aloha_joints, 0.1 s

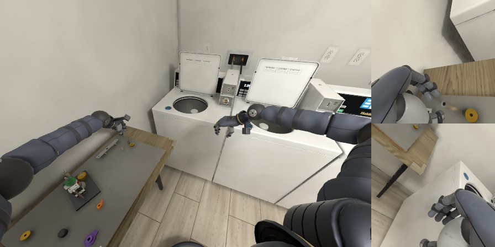R joints 102 80 -119 100 104 -36 -35, 519 -398 1013, 11 -7 -99, 73 68 3, 39, tips 15 19 125, 21 74 126, 4 74 125, -12 74 122, -28 76 110. L joints 82 17 -98 47 71 -42 32, 766 139 984, 3 0 -100, -99 15 -3, 23, tips 15 -28 125, 24 -66 126, 7 -66 125, -9 -40 66, -21 -39 59. Torso joints 790. Base. Camera 130 -30 1511, 71 -27 -65, -35 -94 0
[1.433, 0.304, -1.711, 0.824, 1.245, -0.740, 0.565, 0.24, 0.015, -0.028, 0.125, 0.024, -0.066, 0.126, 0.007, -0.066, 0.125, -0.009, -0.040, 0.066, -0.021, -0.039, 0.059, 1.779, 1.395, -2.071, 1.745, 1.823, -0.621, -0.616, 0.41, 0.015, 0.019, 0.125, 0.021, 0.074, 0.126, 0.004, 0.074, 0.125, -0.012, 0.074, 0.122, -0.028, 0.076, 0.110, 0.790, 0.000, 0.000, 0.000]

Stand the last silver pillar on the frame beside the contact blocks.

[1.426, 0.298, -1.697, 0.806, 1.266, -0.724, 0.514, 0.24, 0.015, -0.028, 0.125, 0.024, -0.066, 0.126, 0.007, -0.066, 0.125, -0.010, -0.040, 0.065, -0.021, -0.039, 0.059, 1.780, 1.396, -2.071, 1.748, 1.821, -0.622, -0.613, 0.41, 0.015, 0.019, 0.125, 0.021, 0.075, 0.126, 0.004, 0.074, 0.125, -0.012, 0.074, 0.122, -0.028, 0.076, 0.110, 0.790, 0.000, 0.000, 0.000]
